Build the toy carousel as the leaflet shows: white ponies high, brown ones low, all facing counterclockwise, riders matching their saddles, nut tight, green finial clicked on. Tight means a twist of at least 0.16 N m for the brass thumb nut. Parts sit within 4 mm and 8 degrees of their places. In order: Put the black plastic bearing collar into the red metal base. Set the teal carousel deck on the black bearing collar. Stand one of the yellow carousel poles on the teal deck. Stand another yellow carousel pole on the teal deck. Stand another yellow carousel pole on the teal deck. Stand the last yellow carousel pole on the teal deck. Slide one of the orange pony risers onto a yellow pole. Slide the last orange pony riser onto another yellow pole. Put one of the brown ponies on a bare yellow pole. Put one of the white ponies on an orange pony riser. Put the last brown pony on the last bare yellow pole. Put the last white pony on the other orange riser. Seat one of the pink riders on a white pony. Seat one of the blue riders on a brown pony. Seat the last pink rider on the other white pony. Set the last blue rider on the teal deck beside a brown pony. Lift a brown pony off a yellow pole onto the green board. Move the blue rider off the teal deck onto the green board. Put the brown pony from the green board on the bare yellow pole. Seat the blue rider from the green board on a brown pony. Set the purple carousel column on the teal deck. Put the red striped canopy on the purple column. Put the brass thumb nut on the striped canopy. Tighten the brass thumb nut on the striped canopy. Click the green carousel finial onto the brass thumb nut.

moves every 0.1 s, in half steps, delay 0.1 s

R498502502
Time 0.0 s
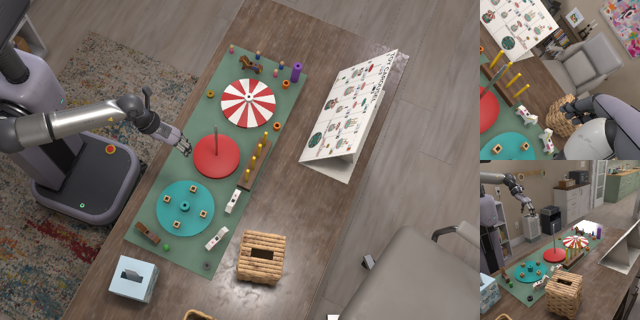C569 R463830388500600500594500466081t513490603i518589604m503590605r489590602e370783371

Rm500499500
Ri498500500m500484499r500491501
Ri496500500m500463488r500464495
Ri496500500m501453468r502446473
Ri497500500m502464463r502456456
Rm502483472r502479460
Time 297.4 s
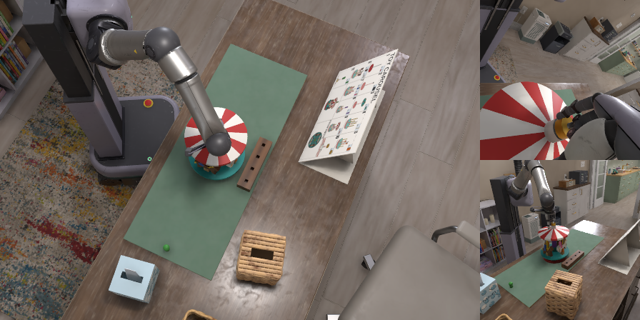C569 R491852403500600500490500600047t513498605i516579606m505536562r492533555e460770430

R508502506i498501500
Ri498498501
Ri499497501
hold
hold
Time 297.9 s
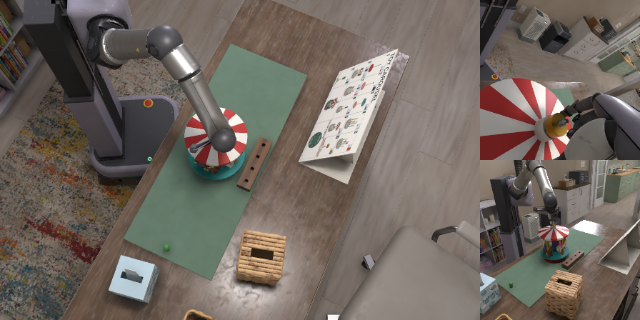C569 R494852405500600500491500600049t513498605i513582606m505536562r492533555e461771431

hold
R514502495
R529502488
R533504476
R526502463i499498500
R506502458
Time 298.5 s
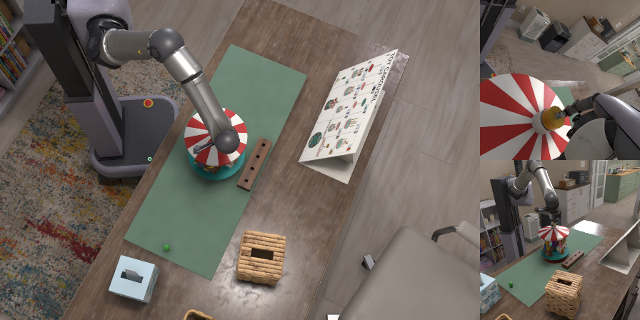C569 R497852404500600500490500600049t513498605i513582605m505536562r492533555e463773430

R487502457
R468502468i501497500
R455500481i502496501
R450500503e478470501
R453500521i504501501
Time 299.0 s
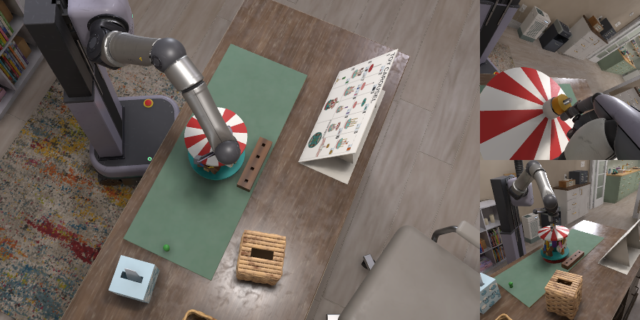C569 R497852396500600500491500600047t513498605i510578605m505536562r492533555e463776426

R470500540i503504500
R489500549
R511502551i501508499
R527502544i499509498
R528502532i499509498
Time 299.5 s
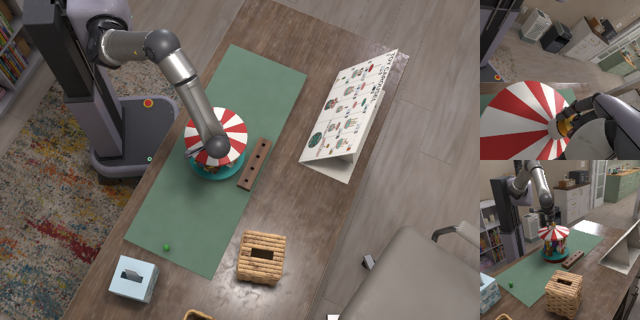C569 R491852401500600500491500600046t513498605i516575607m505536562r492533555e460771429

Ri497506498
Ri498501500
Ri498498501
Ri499497501
hold
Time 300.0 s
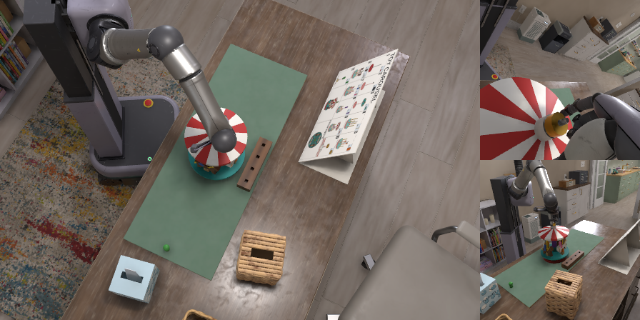C569 R494852405500600500490500600050t513498605i513584605m505536562r492533555e462771431

Ri500498500
hold
R498496506500484500500
R497490512502456500500
R497484518500430500500e518506531
R497480522500414500500e523506545
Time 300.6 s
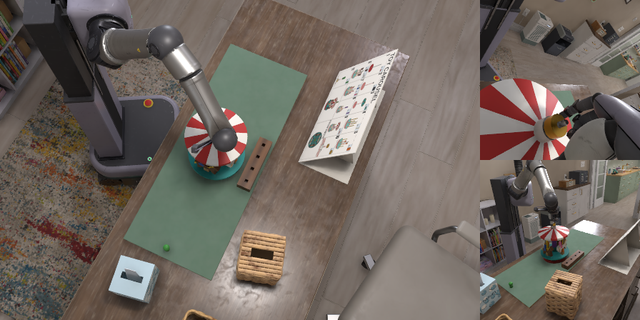C569 R494852406500600500484500599048t513498605i513580605m505536562r492533555e462771432

R497480524500422500500e523504555
R497478524500448500500e515498551
R495482520e508496539
hold
hold
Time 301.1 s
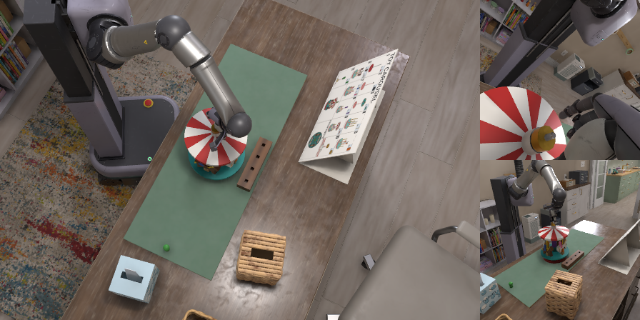C569 R494847410500600500443500582048t513498605i513580605m505536562r492533555e466772441

R498500504
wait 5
R498500504
hold
hold
hold
hold
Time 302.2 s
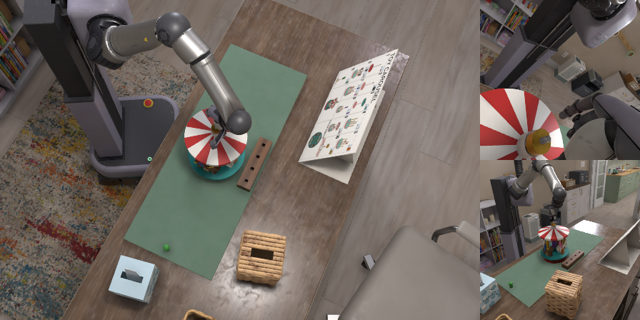C569 R493847411500600500442500582048t513498605i513580605m505536562r492533555e466772442

Ri500501500m500500501
Rt500498500i502503500m499501510
Rt500495500i505506500m499510528
Rt500493499i506507499m499535540
Rt500494499i505505499m501546533
Rm501543515
Rm501526502
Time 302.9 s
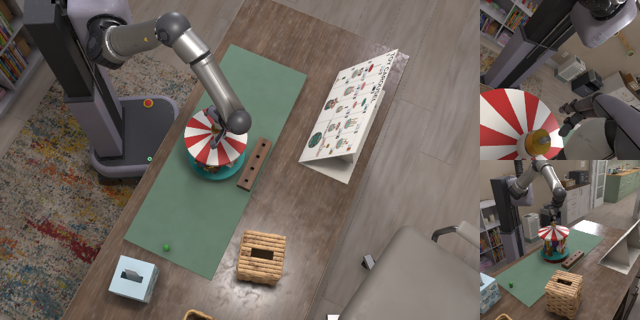C569 R493847411500600500442500582072t513491604i518587605m504564603r492533555e466772442

hold
hold
Rt500502501i501500500m500499500
R500506502t500513501i501491500m500491500
R500510502t500516501i500489500m500488500
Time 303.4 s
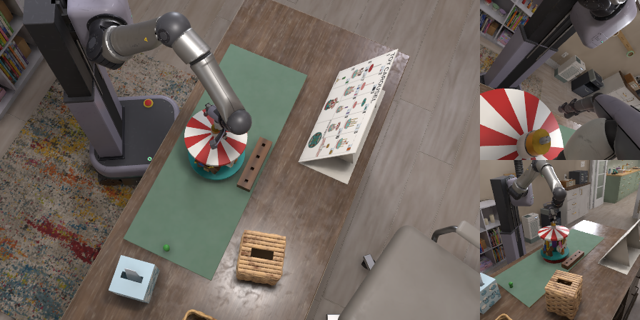C569 R493847411500600500442500582081t513490603i520587605m505590605r492533555e466772442

R498514502t500511501i500490500m500488500
R498514500t500505500i500490500m500488500
R498516500t500508499i500489500m500488500
R498516502t500501498m500490500
R500516502t500506499m500495500
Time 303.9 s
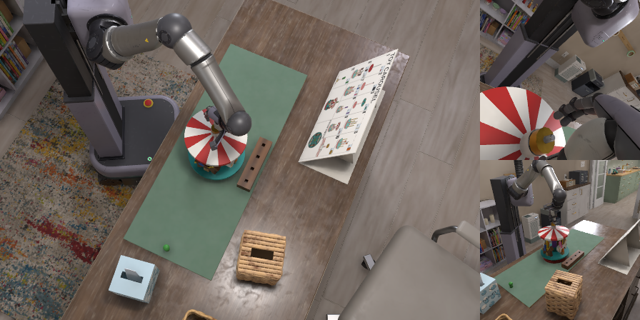C569 R494849410500600500443500582052t513506605i520570606m505571605r492533555e467773442

R498516502t500500499i500498500
R498516502t500506500i500496500m500496499r500501498
R498516502t500504500i500499500m500499500r500501500
Rt500505500i500498500m500498500
Rt500502500i500502500m500501500r500500501
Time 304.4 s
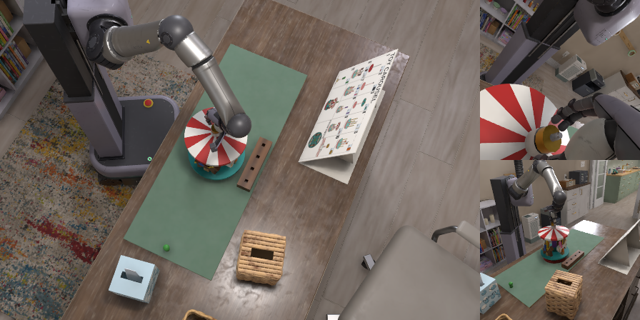C569 R493852410500600500442500582039t513512605i520563605m505564605r492534554e468774441

R500502502500498500500
hold
hold
hold
R498502502t500505500i500495500m500495500
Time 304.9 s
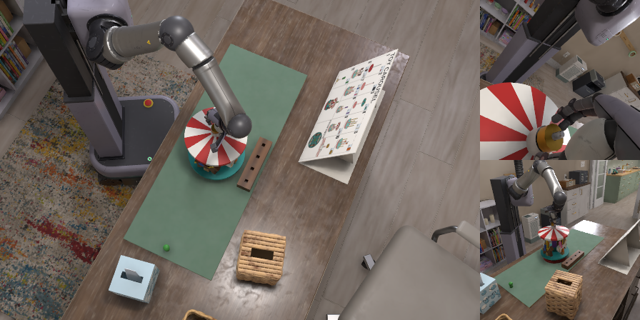C569 R494852410500600500442500581039t513514605i520565605m505565605r492534555e468774441

hold
Rt500505500i500495500
R498502502500504500500t500504500i500495500m500495500
R498500502500520500500t500504500i500495500
R498500502500540500500t500499500i500495500m500495500
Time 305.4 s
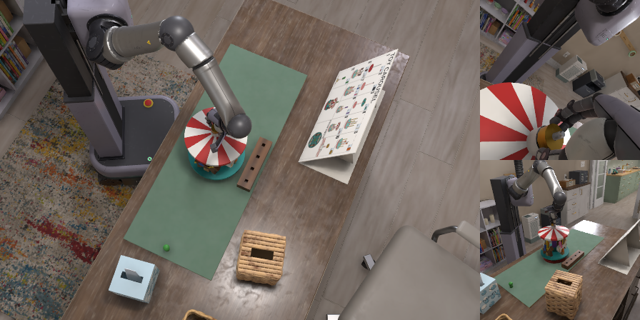C569 R494853410500600500442500582027t513519605i520558605m505559605r492534555e468774441

R498500502500554500500t500499500i500494500m500495500
R498500502500562500500t500501500i500499500m501500500
R500502502500564500500t501509499i499497499m500498499
R500502500500566500500t501515497i499494498m500495498r500500497e480478493
R500502502500566500500t502518495i499491497m499492497
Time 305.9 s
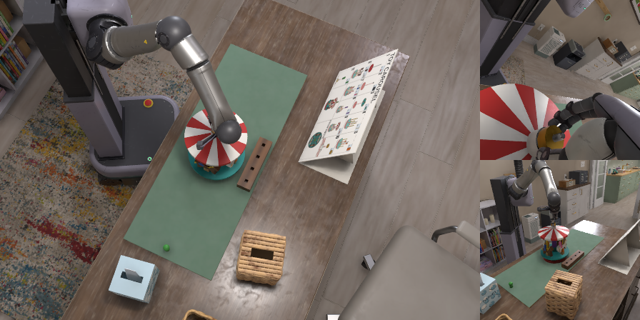C569 R493852410500600500475500597024t513520605i520556606m506557605r492534555e466773440

R500500502500564500500
R500500502500546500500t501517495i498490497m499490496r500500498
Rr500500498
Rr500500498
Rm500491497r500500498
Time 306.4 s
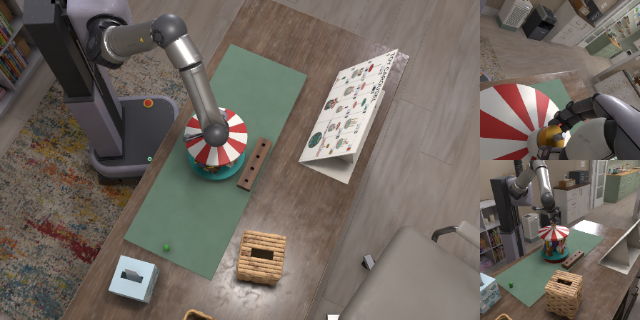C569 R493852410500600501508499600021t513522604i520555605m505556605r492534551e464770439

hold
Rr500500498
R500500502498504500500
R502500502498518500500
R502500502498536500500r500501499
R502500502498548500500
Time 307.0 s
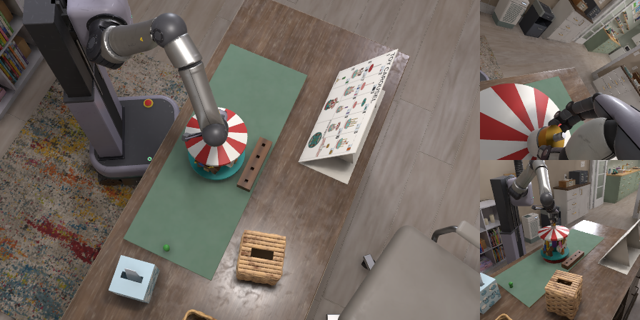C569 R493852410500600500513500599021t513522604i520555605m505556605r492534548e464770440

R502500502500554500500
R502500502500558500500r499501499
R502500502500556500500
R500500502500542500500
hold
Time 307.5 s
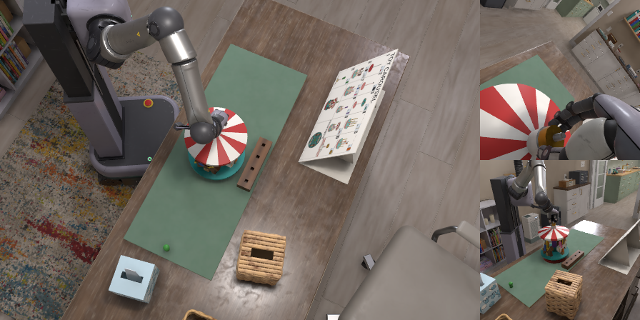C569 R493852410500600500548500588021t513521605i520555605m505556605r491536547e462767442

hold
hold
hold
R500500500498518498500e488486505
R500500500498534498500t500517495
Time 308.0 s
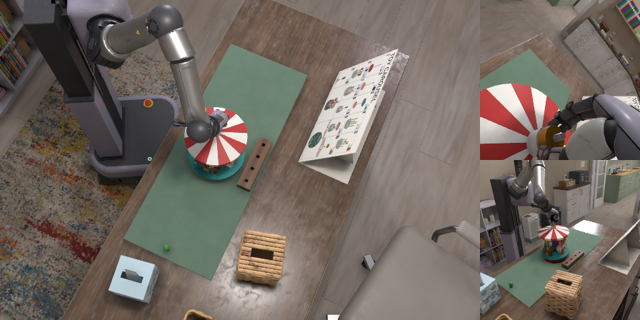C569 R493852411500600500554500584021t513521605i520555605m505556605r491536547e461766443

R500500500500550498500
R500500500500556500500
R500500500500558500500
R500500500500556500500
R500500500500542500500
